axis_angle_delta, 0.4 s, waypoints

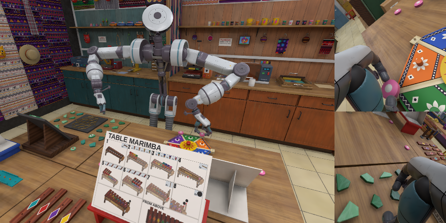R 422 -350 916, 1 0 -100, 74 67 0, 31, tips 24 22 136, 24 94 137, 9 54 93. L 330 483 833, 0 1 -100, -17 -99 -1, 20, tips 24 -30 134, 26 -85 135, 8 -56 79. Base. Camera 1439 609 1536, -85 -32 -43, -35 94 1

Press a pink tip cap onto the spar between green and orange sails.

right position: -0.1 0.0 0.0; gripper: 3.1; thumb: 0.0 0.0 0.0; index: 0.0 -0.1 -0.1; middle: 0.0 0.0 0.0
left position: -0.1 0.0 -0.2; rotation: -0.97 -0.20 -0.12 0.1; gripper: 0.5; thumb: 0.2 -1.6 -0.6; index: 0.2 1.6 -0.6; middle: 0.0 0.1 0.1
base: 0.0 0.0 0.0
